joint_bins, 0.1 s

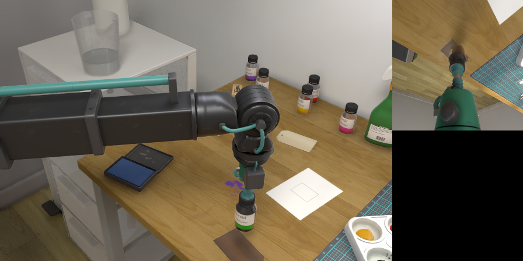R joints -44 93 128 128 0 -92 -93, 580 510 122, 0 0 -100, 68 73 0, 0. Torso joints 522. Camera 874 13 688, -52 62 -59, 76 65 0

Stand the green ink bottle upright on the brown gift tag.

130 126 127 127 128 130 126 0 128
